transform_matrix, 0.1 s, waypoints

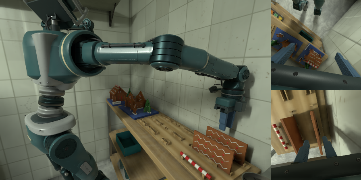R 348 -695 138, 0 0 -100, 90 -44 0, 36. L 309 158 447, 0 0 -100, 0 100 0, 110. Base. Camera -226 -685 385, 77 60 -22, 62 -79 0
right matrix: 0.444 0.896 -0.004 0.348 0.896 -0.444 0.002 -0.695 0.000 -0.004 -1.000 0.138; gripper: 0.036
left matrix: -1.000 0.001 0.001 0.309 0.001 1.000 0.000 0.158 -0.001 0.000 -1.000 0.447; gripper: 0.110
base: 0.000 0.000 0.000

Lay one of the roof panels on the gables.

right matrix: 0.438 0.899 -0.003 0.351 0.899 -0.438 -0.001 -0.697 -0.002 -0.002 -1.000 0.128
left matrix: -1.000 0.001 0.000 0.308 0.001 1.000 0.000 0.159 0.000 0.000 -1.000 0.446
